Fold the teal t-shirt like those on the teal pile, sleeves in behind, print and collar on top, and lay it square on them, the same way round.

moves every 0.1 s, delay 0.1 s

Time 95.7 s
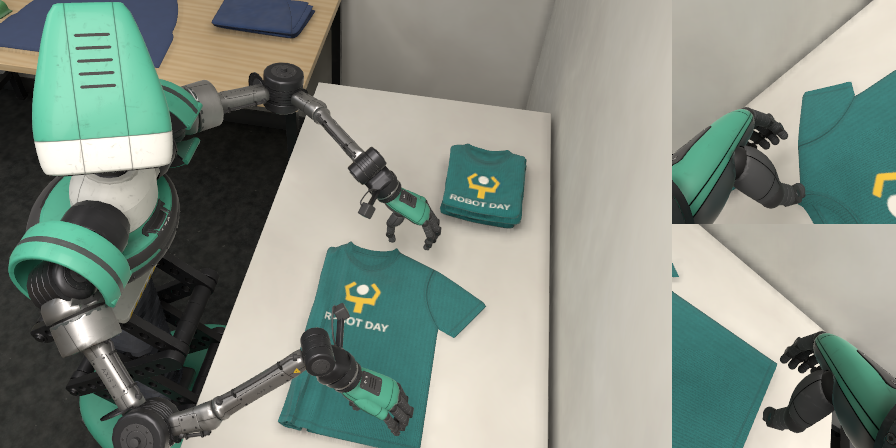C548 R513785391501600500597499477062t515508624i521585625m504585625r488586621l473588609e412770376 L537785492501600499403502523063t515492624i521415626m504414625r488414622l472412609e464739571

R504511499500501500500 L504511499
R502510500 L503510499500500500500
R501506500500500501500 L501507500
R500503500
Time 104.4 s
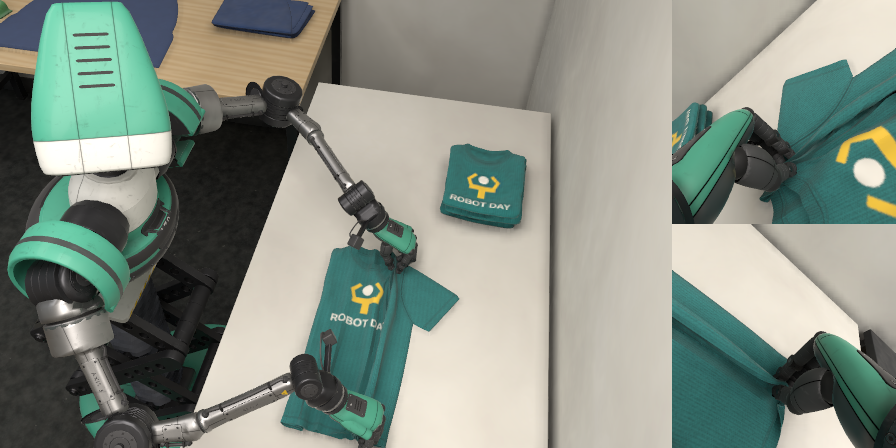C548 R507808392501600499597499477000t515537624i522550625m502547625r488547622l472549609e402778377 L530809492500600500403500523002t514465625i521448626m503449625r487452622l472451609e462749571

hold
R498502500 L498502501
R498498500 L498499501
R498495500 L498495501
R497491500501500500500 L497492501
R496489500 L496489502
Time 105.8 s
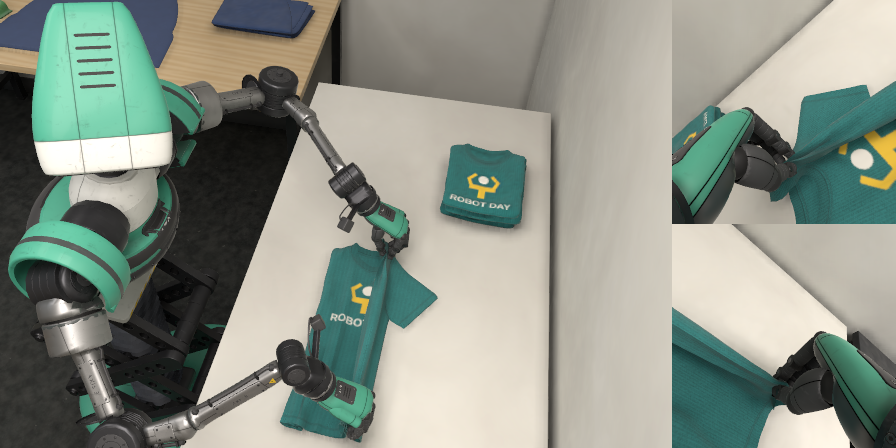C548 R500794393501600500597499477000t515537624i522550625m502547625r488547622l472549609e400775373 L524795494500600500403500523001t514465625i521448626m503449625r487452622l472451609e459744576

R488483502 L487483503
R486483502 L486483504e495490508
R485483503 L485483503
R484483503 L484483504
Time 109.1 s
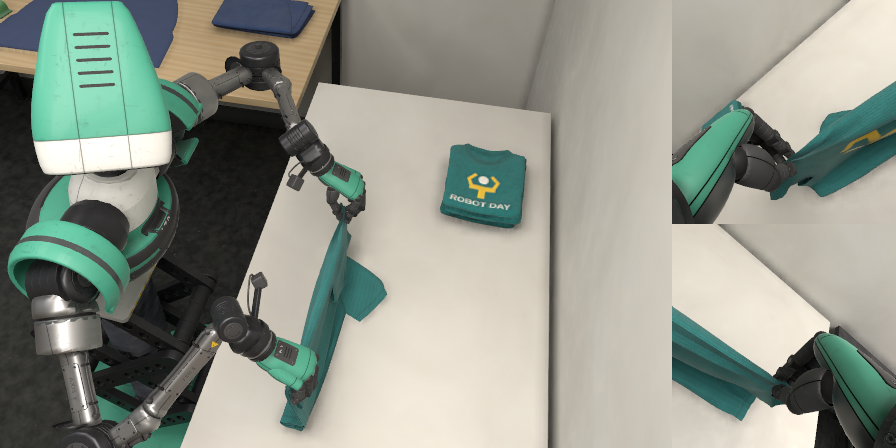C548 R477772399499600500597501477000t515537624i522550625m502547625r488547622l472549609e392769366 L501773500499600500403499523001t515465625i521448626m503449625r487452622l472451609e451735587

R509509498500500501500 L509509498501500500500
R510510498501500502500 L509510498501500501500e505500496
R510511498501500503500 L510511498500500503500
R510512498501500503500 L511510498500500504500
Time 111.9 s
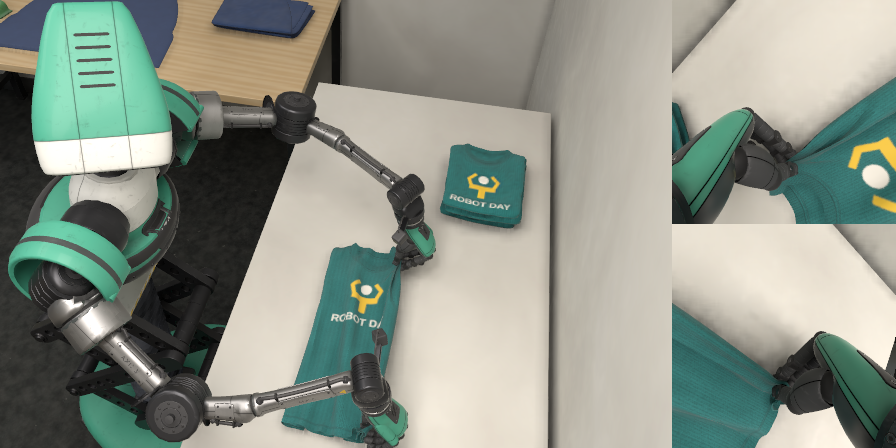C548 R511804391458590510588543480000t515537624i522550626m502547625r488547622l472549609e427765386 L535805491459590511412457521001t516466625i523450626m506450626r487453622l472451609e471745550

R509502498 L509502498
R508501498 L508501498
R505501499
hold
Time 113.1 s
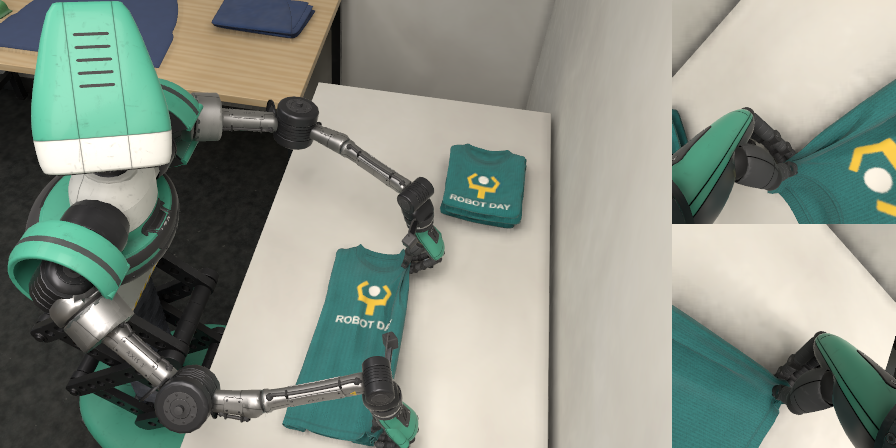C548 R515805390459591510588542478000t515538624i521552626m503551626r486554623l470556611e429763388 L538806491459591510412458521003t515464625i521447626m505446626r487446623l470444611e472745546

R503498500499500495500t500473500i499522499m501524499r502515498l503520498 L503499500499500496500t500528500i499478499m500481499r501480498l503481497
R503498500499500494500t500489499i500512498m501512499r501510498l502511498 L503498499499500495500t500512499i498490498m500489499r501491498l502490498
R503498500499500495500i500506499r500506499l502505499 L503498499499500494500i499495498
R504498499499500495500 L503499499499500494500
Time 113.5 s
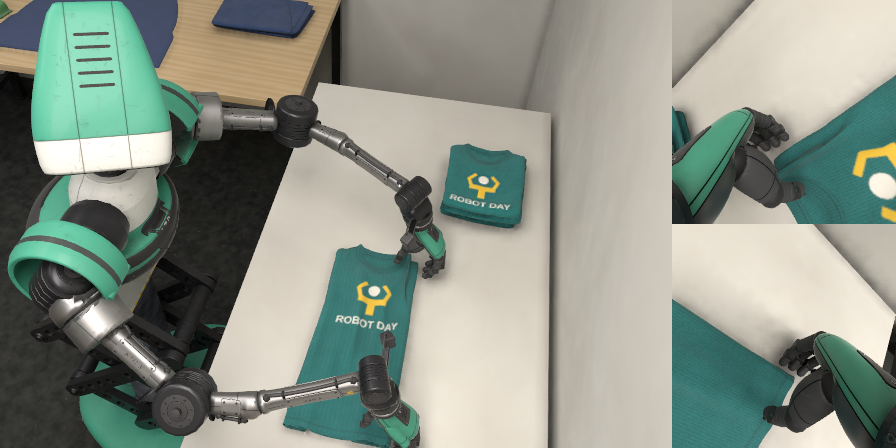C548 R516805390464593509590537478060t515508624i521582626m504584626r488582622l471586610e428765387 L540806490464593509410463521060t515492624i521417626m504417626r487416622l472414610e472745549

R504499499499500494500 L504499500499500495500i500499500
R504499499499500494500 L504499500498500495500
R504499499499500494500 L504498499498500494500
R504498499499500495500 L503498499499500494500
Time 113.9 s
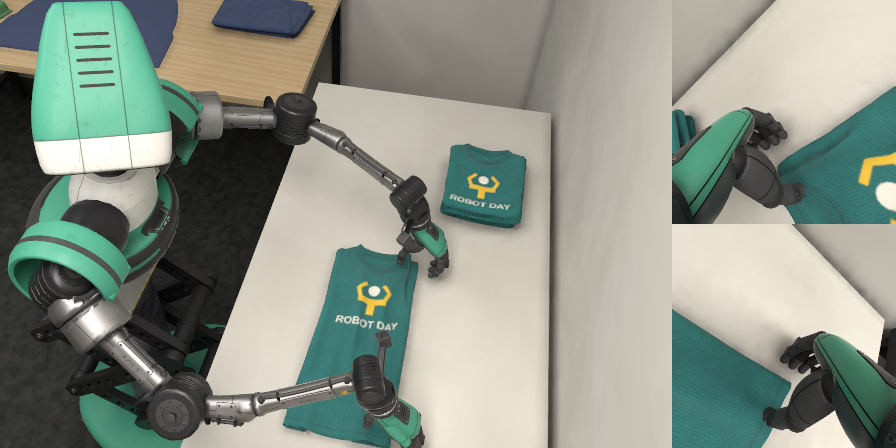C548 R518804389472596507593529477062t515508624i521585625m504585625r487586622l472588610e425766386 L542805490472596507407471522063t515492624i521414625m504415626r487415622l472412610e471745551

R503499500499500495500 L503498499499500495500
R503499500499500494500 L504499499499500495500
R504499499499500494500 L504499499499500494500
R504498499499500495500 L504499499499500494500
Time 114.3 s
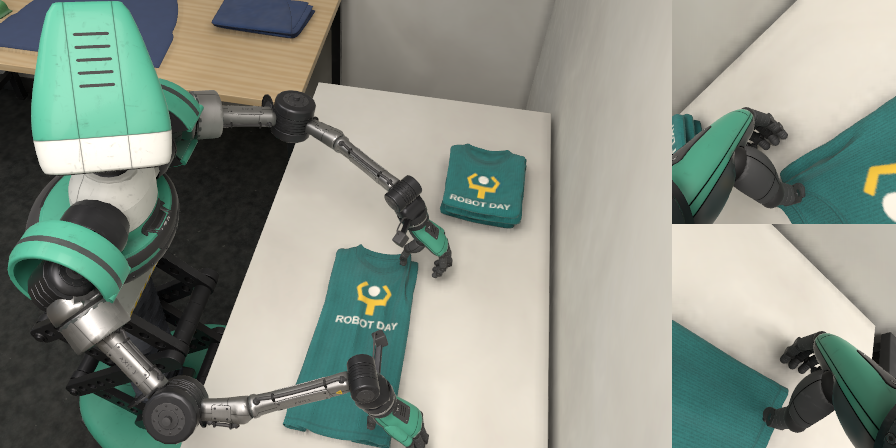C548 R520804389481598505595519477062t515508624i521585625m504585625r487586622l472588610e423768384 L544805489481598505405480523062t515492624i521414625m504415626r487415622l472412610e470746554

R503497500499500495500 L504497500499500495500
R502493499499500496500 L502493500499500497500
R501488499 L501488500499499498500
R500483499500500499500 L500483500
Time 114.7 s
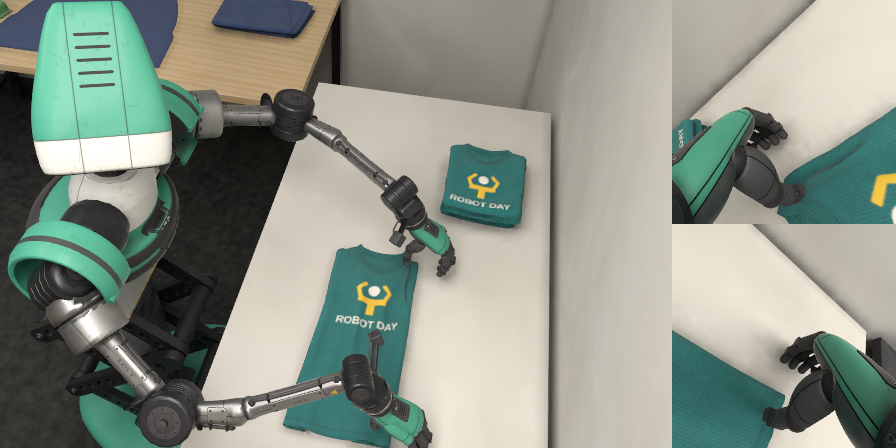C548 R522802388487599503596513477062t515508624i521585625m504585625r487586622l472588610e422768383 L546803489487599503404486523062t515492624i521414625m504415626r487415622l472412610e470745556

R500481499500500498500 L499481500500500498500
R498479498 L498478500e500489506
R495477498499500499500e499493492 L496477501500500498500
R493475498499500498500 L494475501
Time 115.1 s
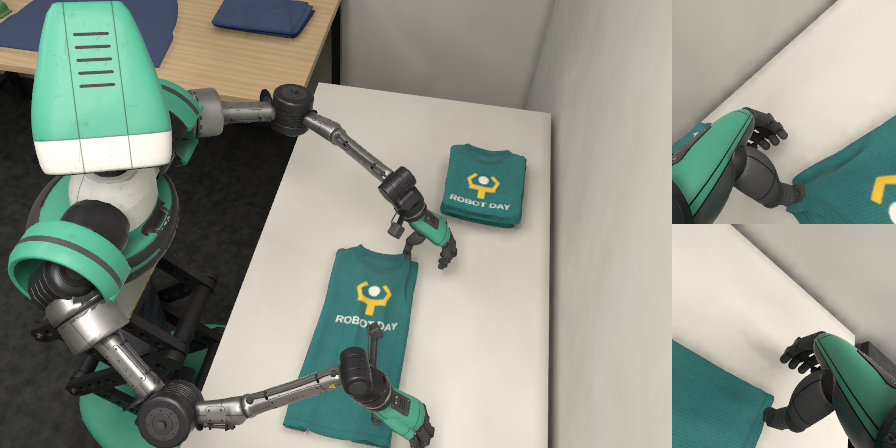C548 R521794388489599503597511477062t515508624i521585625m504585625r487586622l472588610e422766381 L545794489489599503403489522062t515492624i521414625m504415626r487415622l472412610e470741558

R491475497500500498500 L492475502499500499500
R489475497500500498500 L490474503499500498500
R486474497 L487475503500500498500
R483475498500500499500 L484475503500500498500
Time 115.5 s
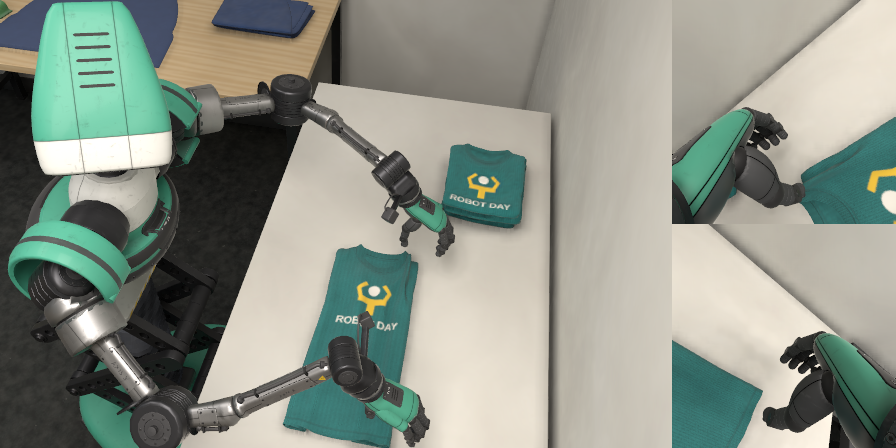C548 R518784387492600502597508476062t515508624i521585625m504585625r487586622l472588610e420765378 L542785490492600502403492522062t515492624i521414625m504415626r487415622l472412610e469739562

R481477497500500498500 L482477504
R478479498500500498500 L479479504500501499500
R476481499500500498500 L477480505500501498500
R474483500 L475483506499500498500e490492517
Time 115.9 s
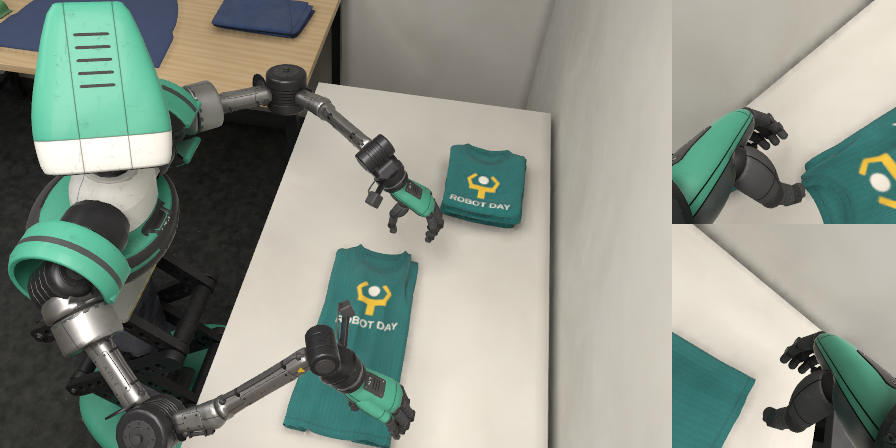C548 R509773386496600501597504476062t515508624i521585625m504585625r487586622l472588610e413764373 L534774492495600501403495523062t515492624i521414625m504415626r487415622l472412610e465736569

R472485501500500499500 L473486506e489492518
R472488502500500499500 L472489506500500499500
R472492503500500499500 L472491506500500499500
R472493503500500499500 L473493506500500499500
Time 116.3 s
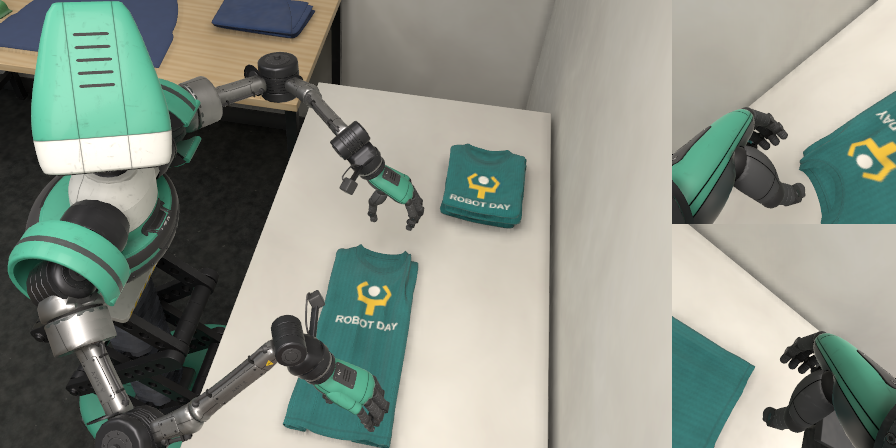C548 R498768387498600501597502476062t515508624i521585625m504585625r487586622l472588610e407765369 L524769494498600500403498523062t515492624i521414625m504415626r487415622l472412610e462734575

R473495503 L474496505
R476497504500500500500 L476498505500500499500
R480499504500500500500 L479499504
R488500502 L488499502
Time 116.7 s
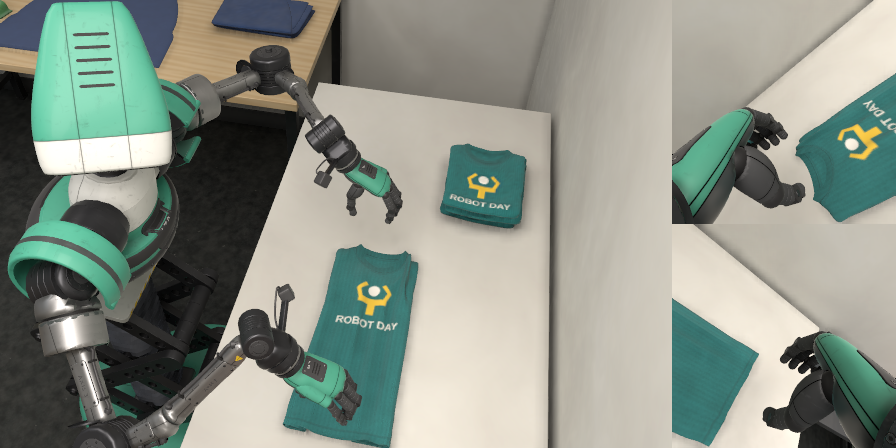C548 R487765388500600500597500476062t515508624i521585625m504585625r487586622l472588610e399765366 L513767497500600500403500523062t515492624i521414625m504415626r487415622l472412610e457733581

hold
R500500500500500500500 L500500500
hold
hold
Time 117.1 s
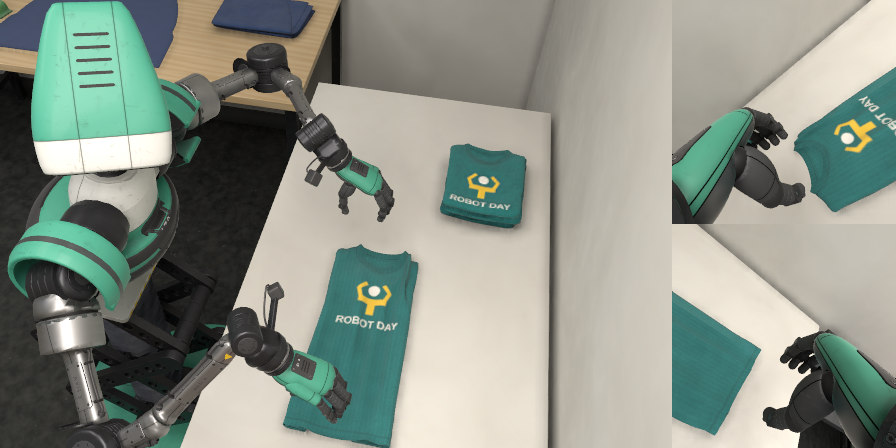C548 R484766389500600500597500476062t515508624i521585625m504585625r487586622l472588610e396765365 L510767497500600500403500523062t515492624i521414625m504415626r487415622l472412610e456733583

R499499506499496500500t500503500i500497500m500497500r500498500l500499500 L503499494501504499500t500497500i500503500m500502500r500502500l501501500
R499500512499492499500t500506500i500498500m500499500l500497500 L506499488501508497500t500495500l501502500
R500500515498490498500t500502500i500498500m500498500l500500499 L508500485502510496500t500498500l500500499
R500500516498489498500l500499499 L508500484502511496500l500501499
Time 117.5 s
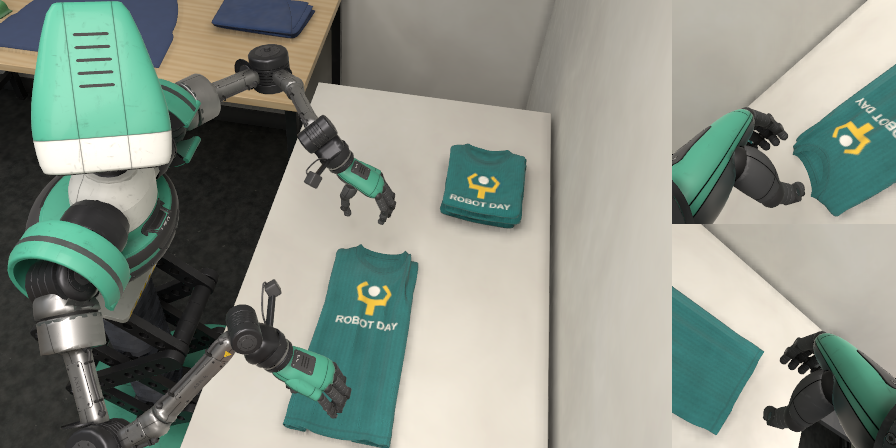C548 R484765391501600499598499482058t515511624i521584625m504584626r487584622l472586610e397766365 L511766495502600501404502528058t515490624i521416625m504416626r487416622l473414610e457733581

R499500518498488499500 L508499483502512496500
R499500519498488498500 L508499482502513496500
R499500520498487498500 L509500481502514495500e507498491
R499501520498486498500 L509500481502514495500
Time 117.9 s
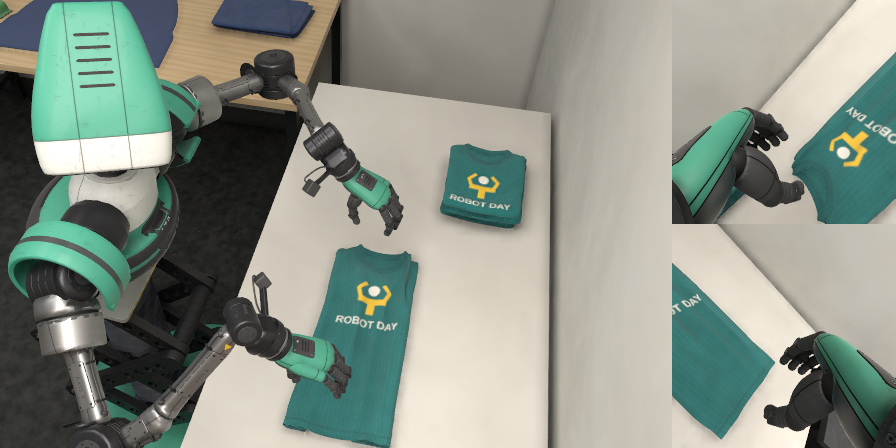C548 R484766399504600496600496499057t515511624i521583625m504583626r487584622l472585609e397766366 L515766488508600503411506545057t515489624i521417625m504417626r487416622l473415609e461734577

R499501520498486498500 L508500481502515495500
R499502521497486498500 L507501480502515495500
R500501522497485498500 L508501480502515495500
R500501522498485498500 L508502481502516495500
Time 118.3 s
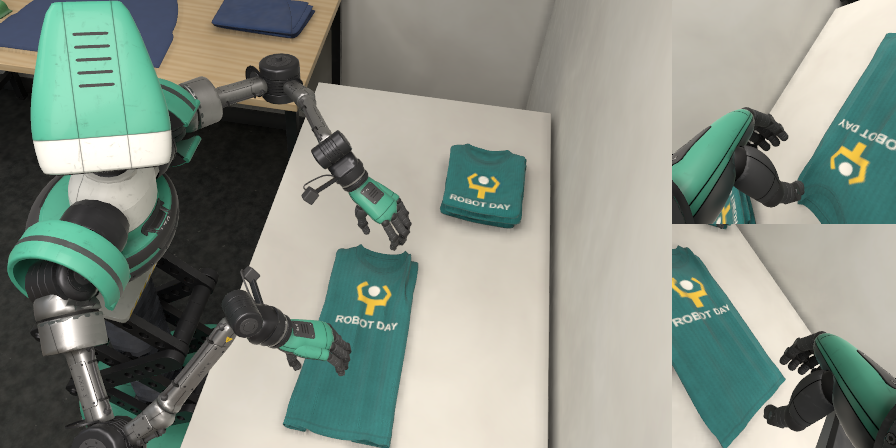C548 R484766408508599493598494520057t515511624i521583625m504583626r487584622l472585609e399767367 L519767479516599504424510564057t515489624i521417625m504417626r487416622l473415609e464734572

R500502522498485498500 L506502481502516494500
R500502521497484497500 L505502481502516494500
R500502521497484497500 L505503481503517494500
R501503521498484498500 L505503482503517494500
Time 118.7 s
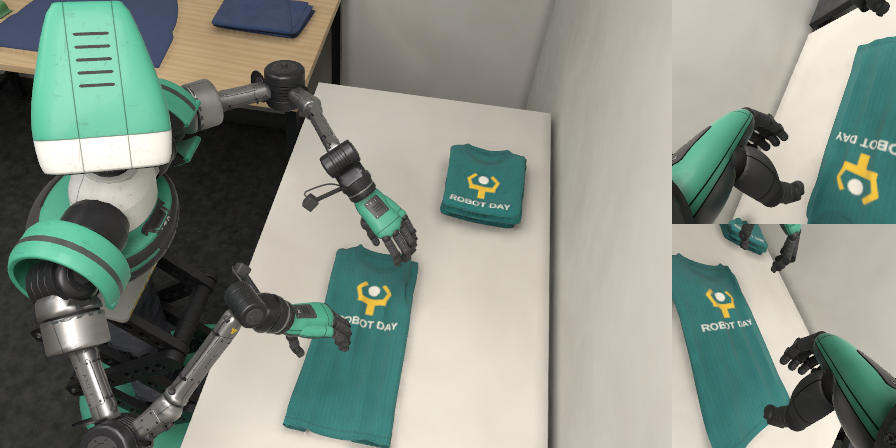C548 R485767417513599491590492542057t515511624i521583625m504583626r487584622l472585609e401768369 L522768471525597503442512580057t515489624i521417625m504417626r487416622l473415609e466735568

R501504521498484498500 L505503482502516494500
R501504521497484498500 L504503483502516495500
R501503521497484497500 L503504484502516495500
R501503520498485497500 L502504485502516494500e505499491
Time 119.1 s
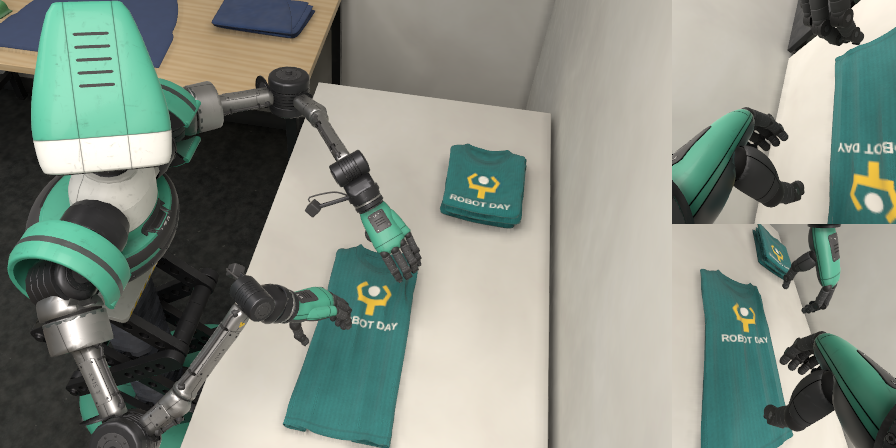C548 R486769427519598490575492565057t515511624i521583625m504583626r487584622l472585609e406769372 L524769462534594499468512594057t515489624i521417625m504417626r487416622l473415609e469736562

R501504518498485498500 L501504485503516494500
R501504518497485498500 L501504486503516495500
R502504517497486498500 L501504487502515495500
R501505517498487498500 L500505488502514495500
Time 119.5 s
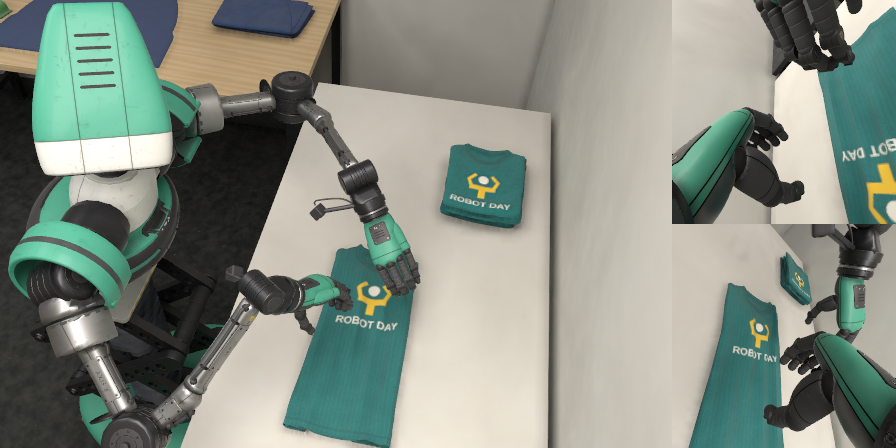C548 R487770434524597490561493579057t515511624i521583625m504583626r487584622l472585609e409770374 L525771456540592495489510599057t515489624i521417625m504417626r487416622l473415609e471736559

R502504515498487498500 L499505489502513496500
R502504514498487498500 L499504489502513496500
R502504513498488498500 L499504490502513496500
R501504513498490499500 L499505491502511496500
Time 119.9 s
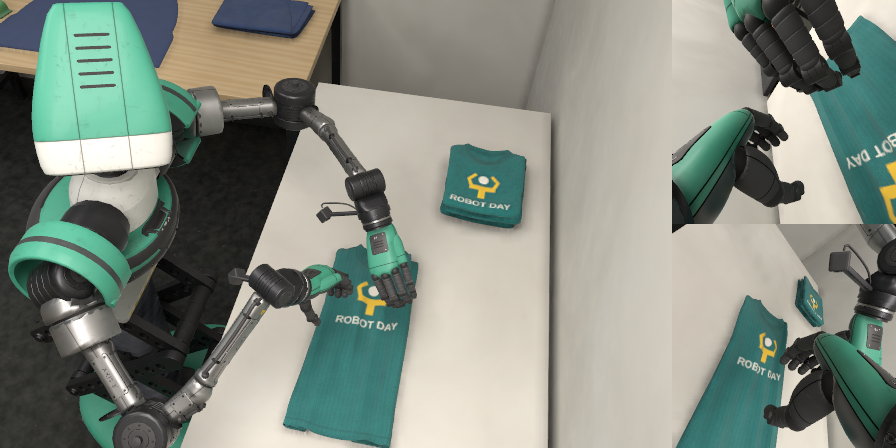C548 R488772441528596492544495590057t515511624i521583625m504583626r487584622l472585609e412770376 L525773451544589489510507599057t515489624i521417625m504417626r487416622l473415609e472738554

R501503511499493499500 L499505492501507497500
R501503510500496499500 L498504493500505499500
R501502506500498500500
L499500499
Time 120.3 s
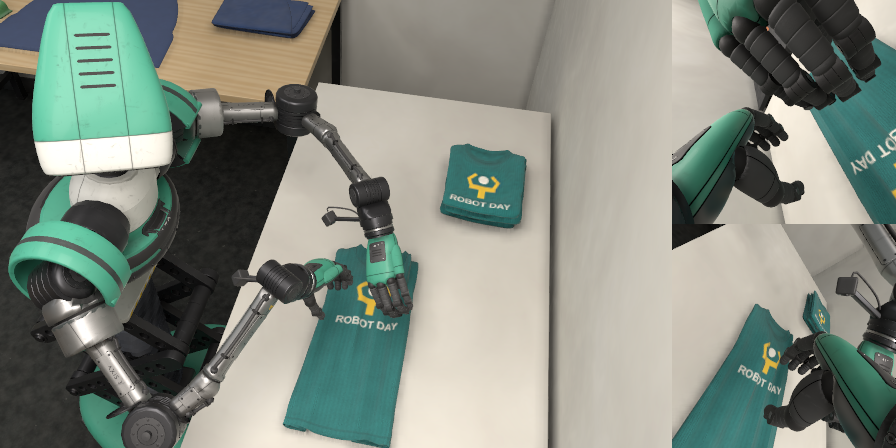C548 R489774446530595494533496594057t515511624i521583625m504583626r487584622l472585609e415771379 L524775447546588485523504597057t515489624i521417625m504417626r487416622l473415609e472740551

hold
hold
Re499492493
Re499479482
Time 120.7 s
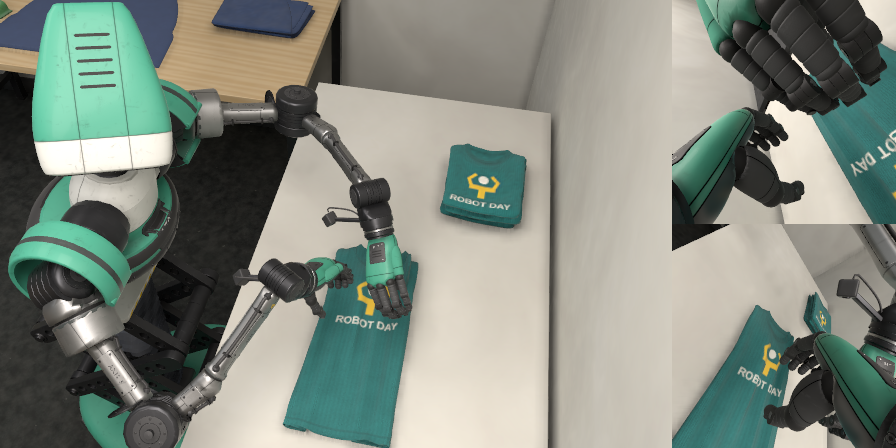C548 R489774446530595494532496595057t515511624i521583625m504583626r487584622l472585609e415770378 L524775447546588485523505597057t515489624i521417625m504417626r487416622l473415609e472740551

Re499469477
Re499467478
Re499467481
R499500500e499468483
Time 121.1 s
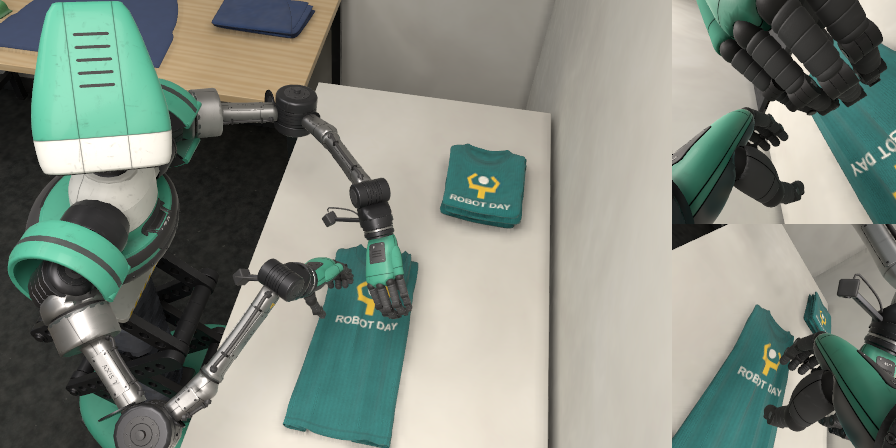C548 R490774446530595493533497594057t515511624i521583625m504583626r487584622l472585609e415759371 L524775446546588485523505597057t515489624i521417625m504417626r487416622l473415609e472739551

Re499468486
Re500468489
Re499469491
R500500499e499476494
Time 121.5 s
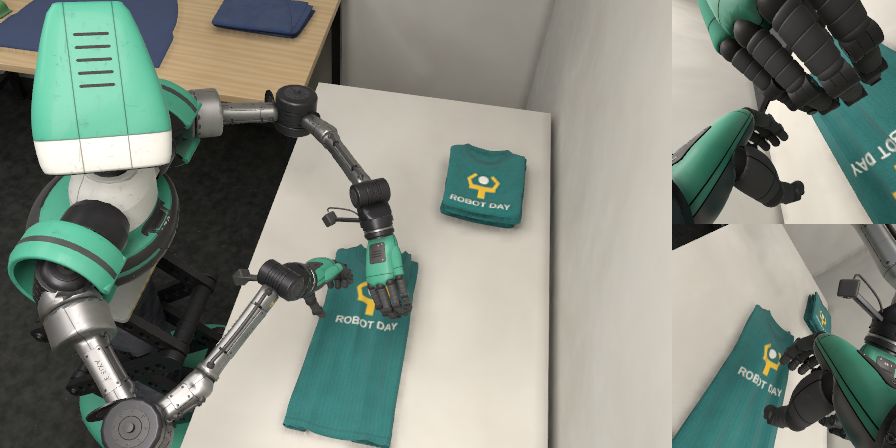C548 R489774447530595493533496594057t515511624i521583625m504583626r487584622l472585609e415745365 L524775446546588485523505597057t515489624i521417625m504417626r487416622l473415609e472740551

Re499487497
hold
hold
R500501500 L500501500
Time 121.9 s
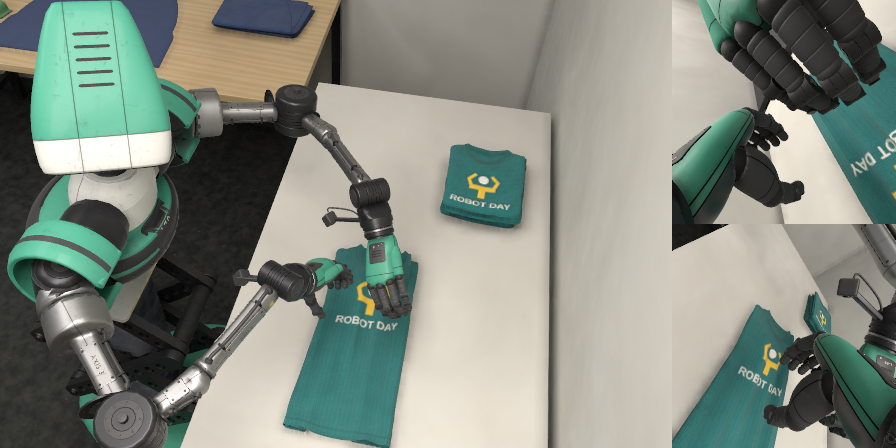C548 R489774446530595494533496594057t515511624i521583625m504583626r487584622l472585609e415739364 L524775447546588485523505597057t515489624i521417625m504417626r487416622l473415609e472739551

R500506500e501515501 L500506500e501515498
R500514500e503532502 L501514500e502533497
R500523501500500501500e505542502 L501524500501500501500e503545496
R502527500e505544502 L502528500e503547496
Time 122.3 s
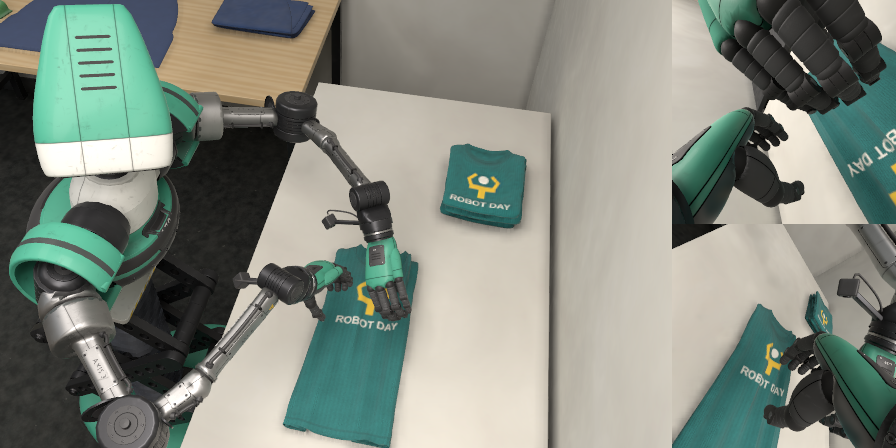C548 R489778446530595494532496595057t515511624i521583625m504583626r487584622l472585609e415745364 L524779447546588485523505597057t515489624i521417625m504417626r487416622l473415609e472746550

R501527500e504542501 L501528500e503544498
R500524500e505538501 L500524500e503539499
R499519501e505534500 L499519500e504535499
R499518501e506533500 L499518500e504534499
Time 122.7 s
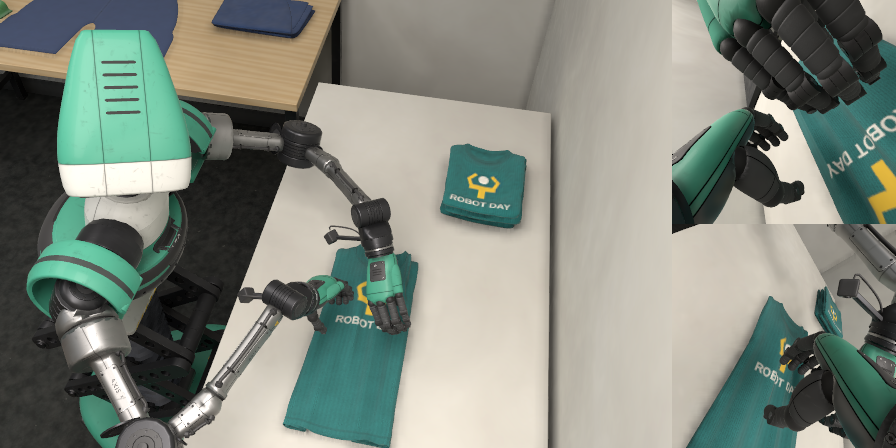C548 R490790446529595494533496594057t515511624i521583625m504583626r487584622l472585609e417763364 L525791446545588485523504597057t515489624i521417625m504417626r487416622l473415609e474765549

R499519500e506534500 L500519500e505534498
R500518500e507534501 L500518500e505535498
R500514500e508533501 L500513501500500499500e506533497
R499507500500500499500e509529502 L499505501e506528496
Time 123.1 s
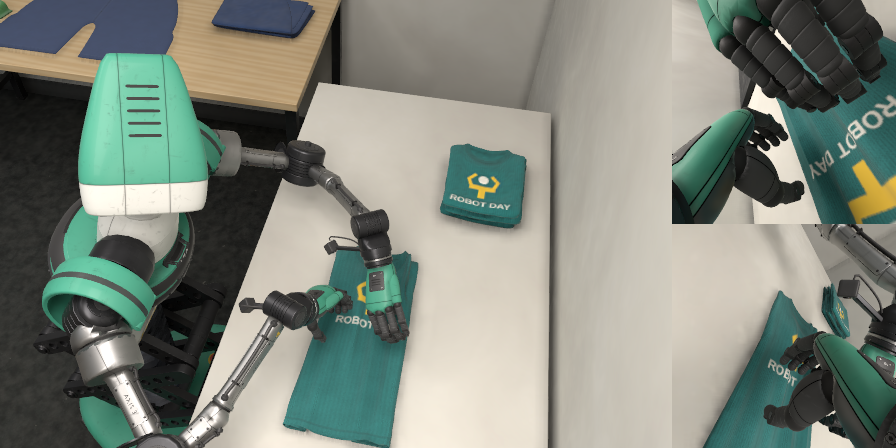C548 R490799446529595494533496594057t515511624i521583625m504583626r487584622l472585609e421782365 L524800446545588485523504597057t515489624i521417625m504417626r487416622l473415609e476784548

R499500500e505517502 L499498500500500499500e503516496
hold
hold
hold
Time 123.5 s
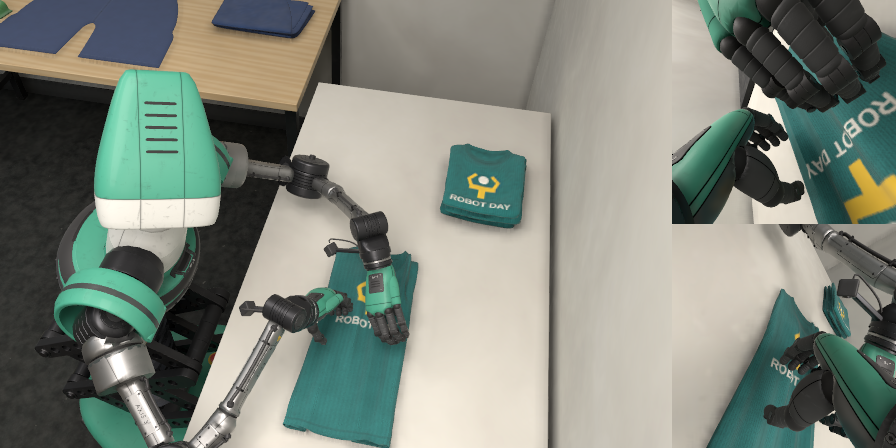C548 R490799446530595494533496594057t515511624i521583625m504583626r487584622l472585609e422786365 L525800446546587485523504597057t515489624i521417625m504417626r487416622l473415609e477788547

L500502500
Le501496503
Le504485509
L499500500e506475513
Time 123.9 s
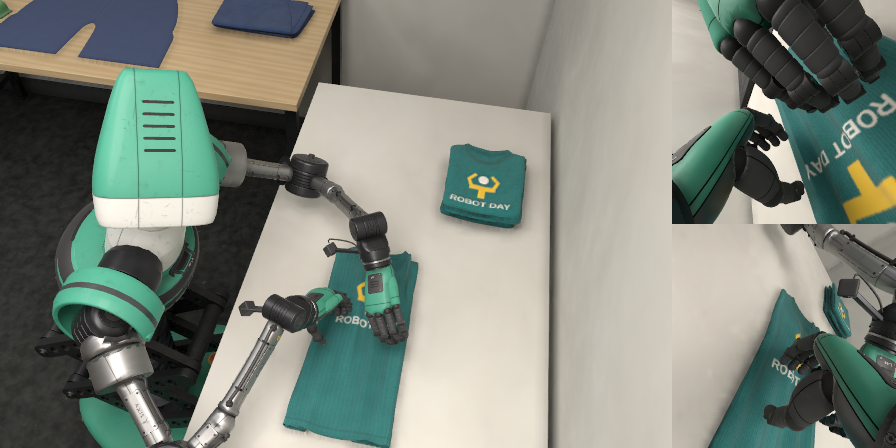C548 R490799446530595494533496594057t515511624i521583625m504583626r487584622l472585609e422786365 L524800446546587485523504597057t515489624i521417625m504417626r487416622l473415609e477787547

L499500500e506471514
Le505470512
Le504470510
L499500500e503470508
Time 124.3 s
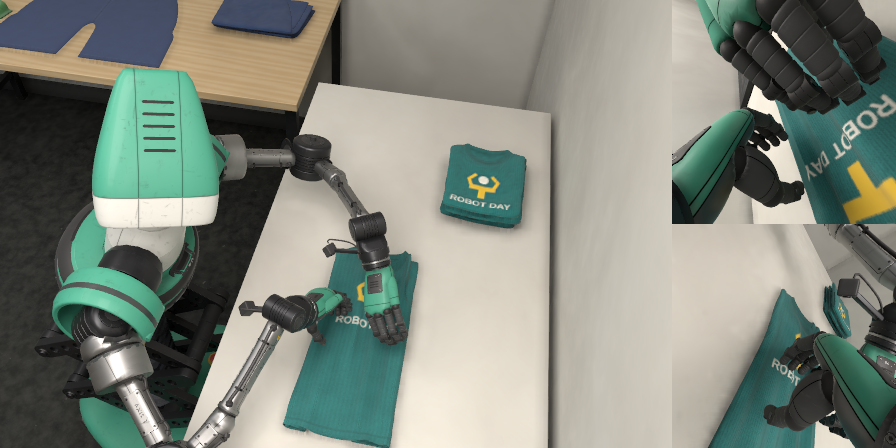C548 R489799446530595494533496594057t515511624i521583625m504583626r487584622l472585609e422786365 L524800446547587486523504597057t515489624i521417625m504417626r487416622l473415609e480775552

Le502470506
Le502474504
L500500500
L500501500
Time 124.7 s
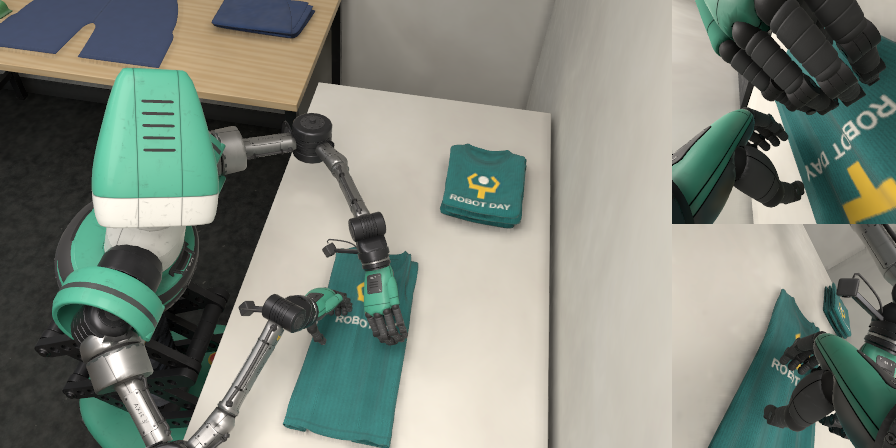C548 R489799446530595494533496594057t515511624i521583625m504583626r487584622l472585609e422786365 L524800447547587485523504597057t515489624i521417625m504417626r487416622l473415609e481763555

hold
hold
hold
Re499488495
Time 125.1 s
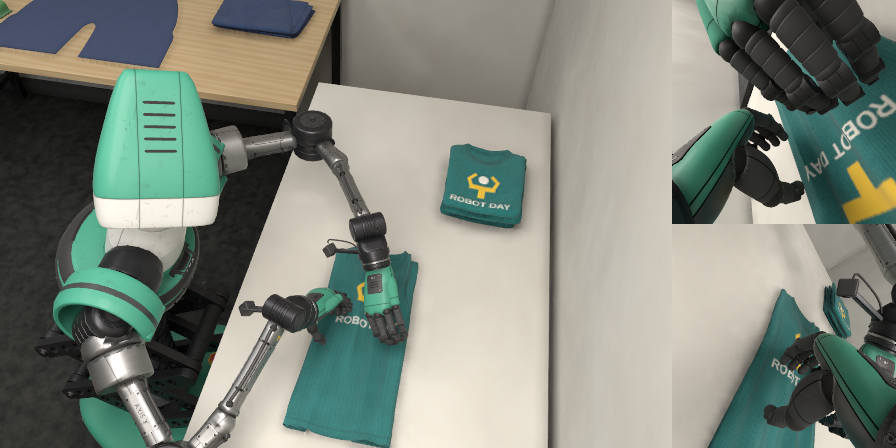C548 R489799446530595494533496594057t515511624i521583625m504583626r487584622l472585609e422786365 L524800447547587485523504597057t515489624i521417625m504417626r487416622l473415609e481762555

Re499475489
Re499470488
R499500500e498471490
Re498471492
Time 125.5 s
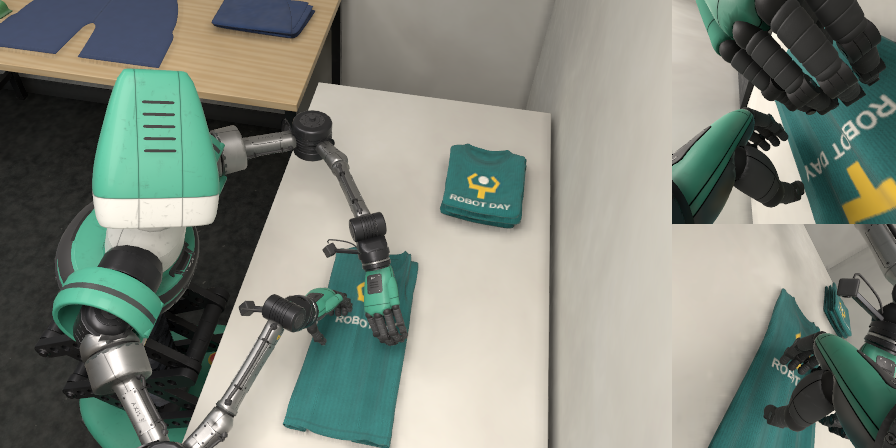C548 R489799446530595493533496594057t515511624i521583625m504583626r487584622l472585609e422775361 L524800447546587485523504597057t515489624i521417625m504417626r487416622l473415609e481762555

Re498472493
Re499474495
Re498474496
Re498474497
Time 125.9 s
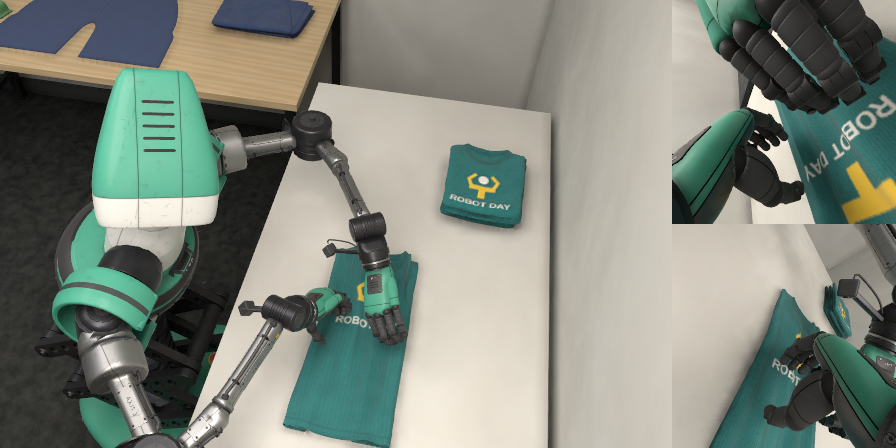C548 R489799447530595493533496594057t515511624i521583625m504583626r487584622l472585609e421766359 L524800447546587485523504597057t515489624i521417625m504417626r487416622l473415609e481762555

Re498475498
R500500499
hold
hold
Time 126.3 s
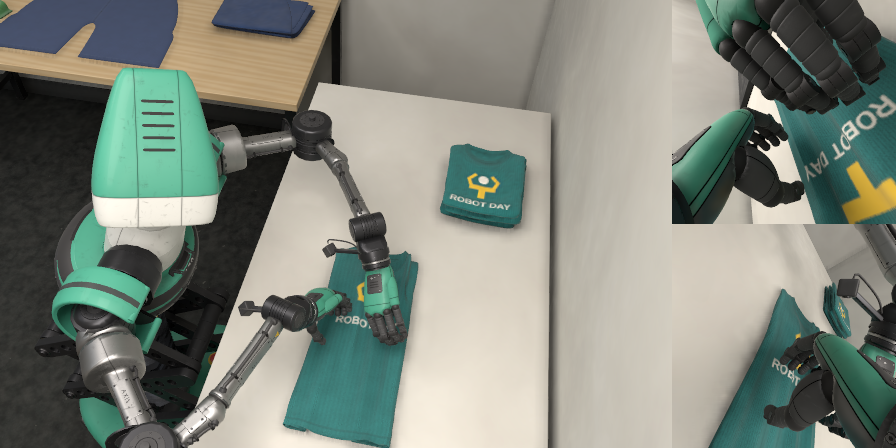C548 R490799446530595494533496594057t515511624i521583625m504583626r487584622l472585609e420757358 L524800447547587485523504597057t515489624i521417625m504417626r487416622l473415609e481762555

hold
hold
R500501502 L499501498
R501503506 L498503494
R501505508 L498505493499500501500
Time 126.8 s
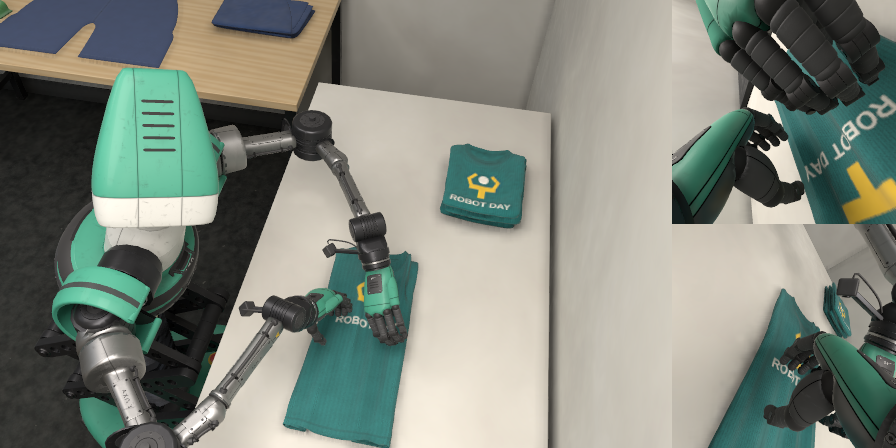C548 R490799447530595494533496594057t515511624i521583625m504583626r487584622l472585609e421757358 L524800446547587485523504597057t515489624i521417625m504417626r487416622l473415609e481762555

R501506507 L498505493
R501507505 L498506495499500500500
R500508503 L499508497
R500507502 L499508499499500500500
